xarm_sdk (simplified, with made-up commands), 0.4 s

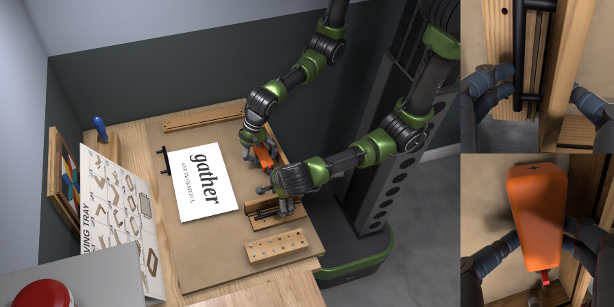R 412 11 908, -30 14 -94, -95 -5 29, 35, tips 0 -24 143, 12 28 147, -12 29 147. L 423 200 901, 0 1 -100, 2 -100 -1, 45, tips 0 31 145, 12 -31 146, -12 -31 146. Base. Camera 734 798 1951, -16 -62 -77, -96 28 -3
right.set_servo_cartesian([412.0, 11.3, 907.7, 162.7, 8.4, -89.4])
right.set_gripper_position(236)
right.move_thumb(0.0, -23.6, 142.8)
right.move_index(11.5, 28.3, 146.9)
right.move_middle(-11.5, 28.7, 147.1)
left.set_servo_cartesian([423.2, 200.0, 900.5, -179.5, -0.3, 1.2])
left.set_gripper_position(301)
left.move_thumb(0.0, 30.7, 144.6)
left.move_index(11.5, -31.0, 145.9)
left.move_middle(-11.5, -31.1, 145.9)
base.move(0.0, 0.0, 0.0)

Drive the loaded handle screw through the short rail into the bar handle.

right.set_servo_cartesian([412.3, 13.2, 908.1, 162.6, 8.5, -89.4])
right.set_gripper_position(136)
right.move_thumb(0.0, 10.0, 126.4)
right.move_index(11.5, -3.7, 134.9)
right.move_middle(-11.5, -3.3, 134.8)
left.set_servo_cartesian([422.6, 199.9, 895.1, -180.0, -0.1, 1.2])
left.set_gripper_position(202)
left.move_thumb(0.0, 2.6, 135.0)
left.move_index(11.5, -6.0, 138.3)
left.move_middle(-11.5, -7.2, 139.3)
base.move(0.2, 0.0, 0.0)
